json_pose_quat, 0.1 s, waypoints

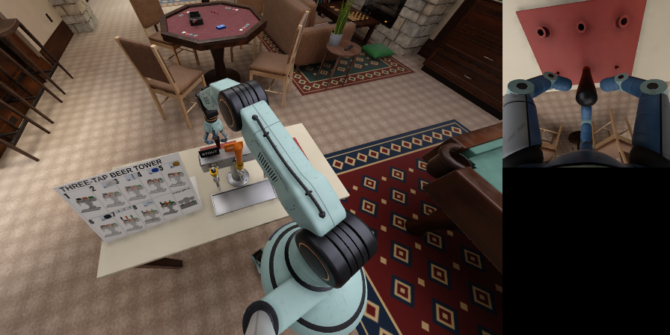R 650 42 91, 0 0 -100, 74 67 0, 46, tips 0 -31 133, 26 15 132, -26 15 133. Base. Camera 29 176 788, 46 -26 -85, -49 -87 0
{"arm": {"position": [0.650, 0.042, 0.091], "rotation": [0.002, 0.407, 0.913, -0.001], "gripper": 0.046, "thumb": [0.000, -0.031, 0.133], "index": [0.026, 0.015, 0.132], "middle": [-0.026, 0.015, 0.133]}, "base": [0.000, 0.000, 0.000]}

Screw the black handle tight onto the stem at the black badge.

{"arm": {"position": [0.650, 0.042, 0.090], "rotation": [-0.002, 0.412, 0.911, 0.000], "thumb": [0.000, -0.031, 0.132], "index": [0.027, 0.015, 0.132], "middle": [-0.026, 0.016, 0.133]}}
